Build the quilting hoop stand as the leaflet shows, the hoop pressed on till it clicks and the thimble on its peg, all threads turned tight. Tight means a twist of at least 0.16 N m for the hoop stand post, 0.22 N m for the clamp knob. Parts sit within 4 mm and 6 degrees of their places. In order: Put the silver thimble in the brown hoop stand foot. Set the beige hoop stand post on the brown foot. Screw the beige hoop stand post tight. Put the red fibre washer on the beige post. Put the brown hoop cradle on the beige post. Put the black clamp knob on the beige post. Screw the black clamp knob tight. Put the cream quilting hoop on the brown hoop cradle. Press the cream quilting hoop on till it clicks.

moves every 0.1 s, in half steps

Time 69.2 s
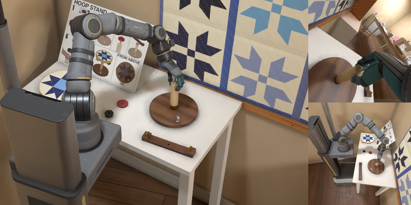C542 R526819634500600499563499422024t511521604i521557605m505556605e448739613

R504500501500506500500
hold
R502500500500500500500
R502500500500498500500
Rt513531488i497484495
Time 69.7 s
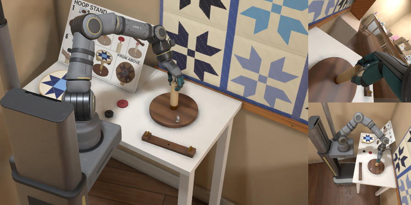C542 R526819634500600499563499422024t511521604i521557605m505556605e449739613

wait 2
Rt508519494i497490497m499491497
Rt501503500i499498500m500498500
Rt500499500i500501500m500501500
Rt500499500i500502500m500502500
Rt500499500i500502500
Rt501498500i500502500m500502500
Rt501493500i500507500m500507500
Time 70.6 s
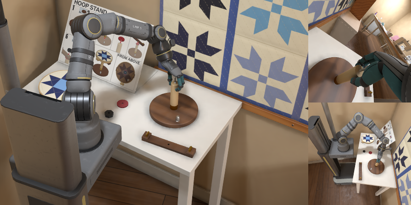C542 R527819634500600499563499422030t511517605i521560605m505559605e449739613

Rt502489500i500511500m500512500
Rt501492500i499509500m500510500
hold
hold
hold
R500494500500498500500
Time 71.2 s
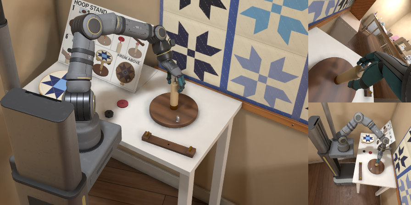C542 R527819634500600499563499422050t512508605i520570605m505571605e449739613

R500482500500492500500
R500464500500484500500
R500438500500474500500
R492414501500464500500
R475390506500458500500
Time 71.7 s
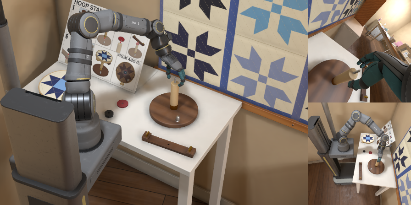C542 R526810634500600499573499431050t512508605i520570605m505571605e447735609

R445392511500454500500
R406426519500454500500
R376476527500454500500
R359530530500454502500
R357566532500454502500
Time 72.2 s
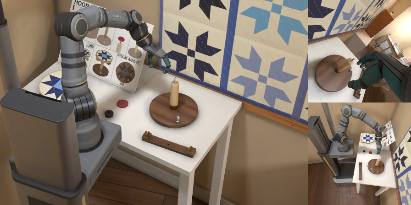C542 R510800637501600500588499453050t512508605i520570605m505571605e440724591

R363590531500452502500
R370604530500452502500
R378616527500452502500
R389626525500454502500
R401634521500454502500
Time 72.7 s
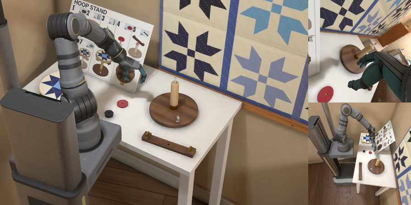C542 R484821643501600500599499485050t512508605i520570605m505571605e433724590

R421636516500454502500
R442630511500454502500
R463616506502460502500
R479592503502468502500
R490566500502478502500
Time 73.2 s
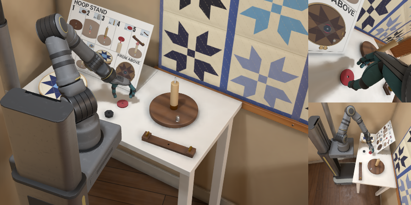C542 R475842645501600500600499509050t512508605i520570605m505571605e422733601

R496538499
hold
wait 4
R502500500
R504500501
hold
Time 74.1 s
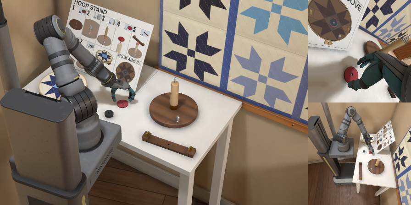C542 R474847645500600500599500515050t512508605i520570605m505571605e419737604

hold
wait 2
Rt500499500i499502500m500497499
Rt501494501i498508501m499486493
Rt500487500i495514500m499473479
Rt500484499i494515499m500471468
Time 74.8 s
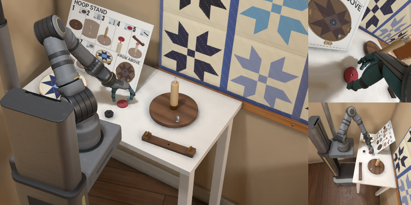C542 R474847645500600500599500514053t513502605i518579606m504556597e419737604

Rt500487498i495511498m501481466
hold
hold
Rm500499496
Rt500501500i499494501
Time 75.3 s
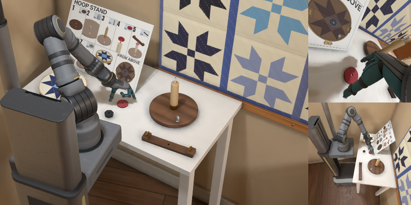C542 R474847645500600500599500514061t512489603i513589604m505537563e419737604

R502502500t500507501i499489497m500500499
R500508500t500510499i500484490
R500512500t500513494i500488488
R500514498t500513488i500497494
R500516498500498500500t500509491i500501500
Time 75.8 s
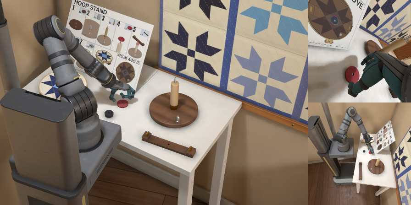C542 R474849645500600500599500515035t513507596i512572594m505537562e418738605

R500516498t500505500i501493497m500500499
R500516500t500498500i500498497m499500500
R500516500t500502499i500498500m500500499
R500516500t501510496i501494501m500500498
R502516500t500500496i500501499m501500500
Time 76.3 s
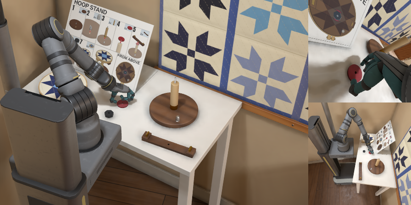C542 R474852645500600500599500515026t513513594i513566594m505537561e417740607

R502516500t500500501i500498499
R502514500t500495499i500503498
Ri500503500m500500501
R502508500t500498498
hold
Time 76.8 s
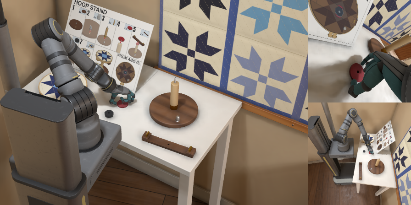C542 R474854645500600500599500515032t513509592i513570593m506537562e416743608

hold
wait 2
Rt500504499i500496499
Rt500505499
Ri500496499
Rt500504499i500495499
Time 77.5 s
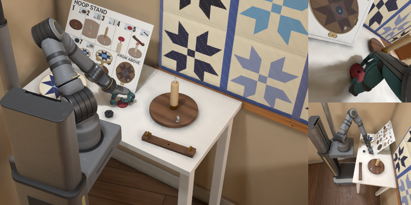C542 R474854645500600500599500515027t513512591i513567592m506537562e415743609

Rt501504500i501495500
Rt500501500i500499500
Rt500503499i501496499m500500499
Rt500504499m500500498
Rt500506499i501494499m500500497
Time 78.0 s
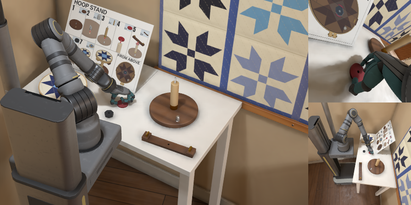C542 R474854645500600500599500515025t513513591i514565591m506537561e415743609

Rm500500497
R500500500t500507498i500493498m500500497
Rt501508498i501492498m500500497
R500494500t501509498
R502482498
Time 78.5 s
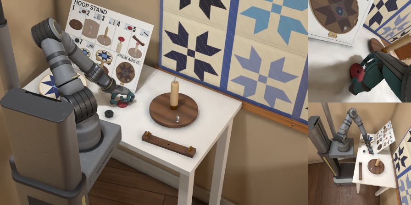C542 R474854645500600500599500515025t514513591i514565592m506537557e415743609

R504460499t500510498i501490497m500500498
R506434499500502500500
R517408497500504500500t500511497i501488496m500500498
R532384493498506500500
R555368489498508500500
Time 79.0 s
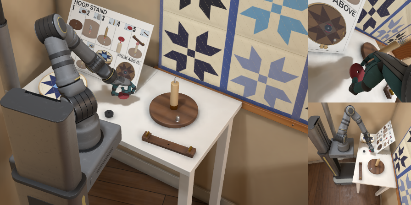C542 R476840645500600500599500514025t514514591i513565592m506537555e421733601

R576362484498510500500t500512497i502488496m500501498
R597366477500510500500
R614374474500510500500
R628384470500510500500
R637394469498512500500
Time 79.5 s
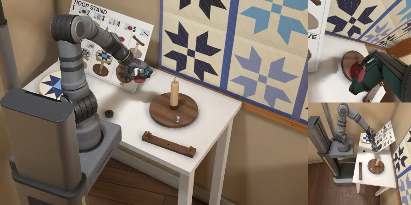C542 R494816641500600500600500508025t513514591i513565592m506538553e438721583

R643404468498512500500
R647412467498512500500
R643432468500510500500
R630458470500510498500
R605490476500508498500
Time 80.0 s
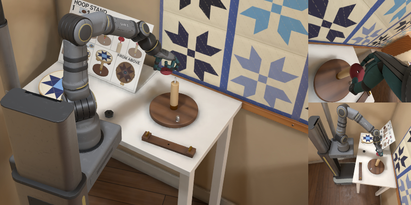C542 R520802635499600500600501501025t513514591i513565592m506538553e444720581

R569518487
R537530494
hold
R506514499
hold
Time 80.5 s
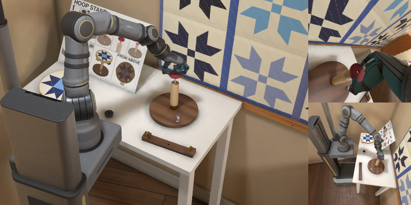C542 R526806634500600500600500499025t513514591i513565592m506538553e445723589

R502502500500502500500
hold
hold
hold
R500502500
R502506500
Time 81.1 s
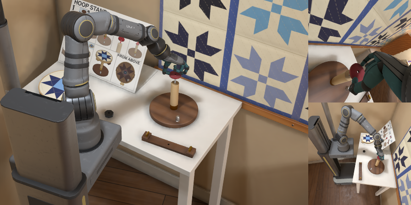C542 R526806634500600500600500498025t513514591i513565592m506538553e445723590

R502508500
R502512500
R502512502
R502514502
R502514502
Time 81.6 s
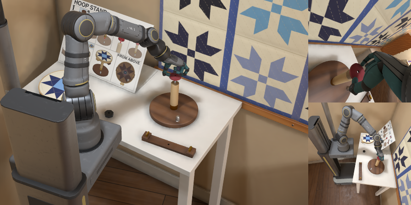C542 R527808634500600499600500498025t513514591i513565592m506538553e445724591

R502516500
R502516500
R502516500
R500516500
R500516500
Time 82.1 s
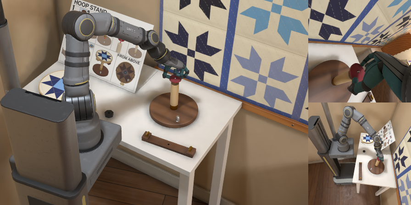C542 R527811634500600500600500498025t513514591i513565592m506538553e445724593

R500516500
R500516500
R502516500
R502514500
R502512500
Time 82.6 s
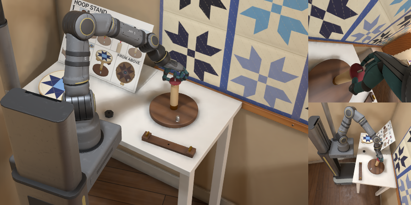C542 R527814634500600499600500498025t513514591i513565592m506538553e445725595

R500510500
R500508500
hold
hold
hold
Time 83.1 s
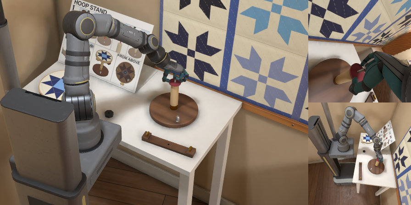C542 R527816634500600499600500498025t513514591i513565592m506538553e445726596

hold
hold
Re514494486
Re524490476
Re533488469
Re533488469
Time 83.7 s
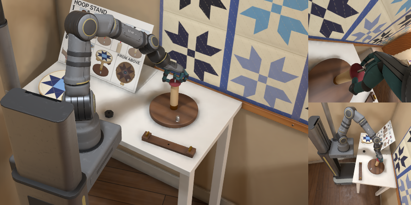C542 R526816634500600499600500498025t513514591i513565592m506538553e448725594

Re531490471
Rt500507498i501493498
Rt500501500i500499500e519496483
Rt500499500i500501500
Rt500498500i500502500
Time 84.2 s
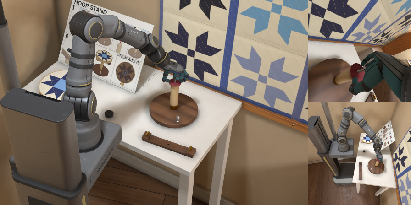C542 R527816634500600499600500498025t513513591i513565592m506538553e452724590

Rt499497500i500503500
Rt500495501i500505501m500499502
Rt499494503i499507503m500500505
Rt500495503i499505503m500498506
Rm500499506
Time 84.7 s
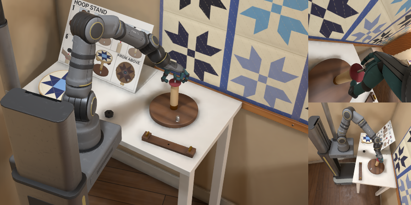C542 R527816634500600499600500498035t513507594i513572594m506537557e452724589

Rm500500502
Rm500500503
Rm499500504
R502496500m499500505
R502484500m500501505
R501466496500494500500m500502504
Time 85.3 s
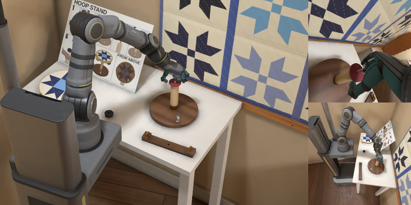C542 R527815634500600500600500498036t513506594i512573595m505536563e452723589

R500444486500484500500m500502503
R497440467500466500500m500501500
R493450440500442500500m500500498
R490472421500426502500
R490492413500418500500m500499498
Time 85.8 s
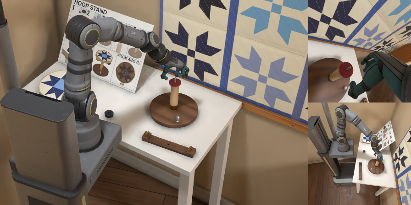C542 R526806627500600500598500521037t513506594i512573595m505537563e450719574

R491506416500418500500e493494404
R493514418500420498500
R493520420500420498500
R493530418500420498500
R492540414500416500500
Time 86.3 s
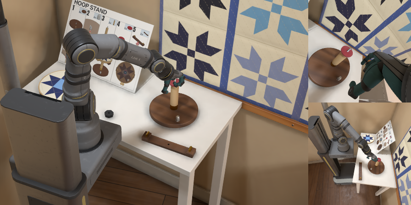C542 R524808612501600500575499567037t513506594i512573595m505537562e452720554

R490552411500424502500
R488562413500438502500
R489568417500458502500
R488572423e515546433
R491576432e512530461
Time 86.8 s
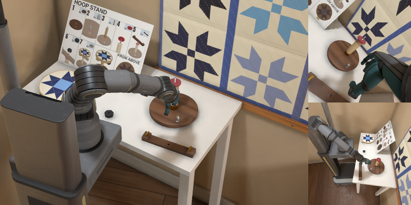C542 R522818596500600501545499589037t513506594i512573595m505537562e460732530

R491582442498496500500e518522479
R493588452
R496592463
R498588475
R498576486
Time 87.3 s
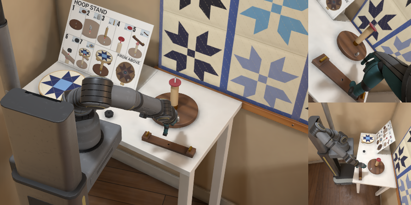C542 R521833587500600501543499590037t513506594i512573595m505537562e465737525

R499556494
hold
hold
hold
hold
